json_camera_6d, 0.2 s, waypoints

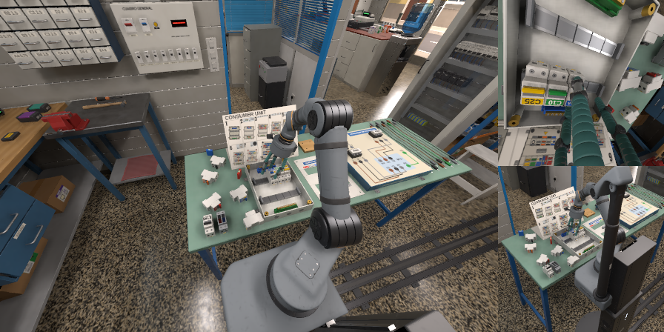R 106 29 869, -25 70 66, -22 63 -75, 63. Base. Camera 734, 0 -68 -73
{"arm": {"position": [0.106, 0.029, 0.869], "rotation": [0.942, 0.336, 0.004, -0.220, 0.627, -0.747], "gripper": 0.063}, "base": [0.000, 0.000, 0.000]}

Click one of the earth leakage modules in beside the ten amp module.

{"arm": {"position": [0.106, 0.030, 0.869], "rotation": [0.942, 0.335, 0.004, -0.219, 0.627, -0.748], "gripper": 0.069}, "base": [0.000, 0.000, 0.000]}
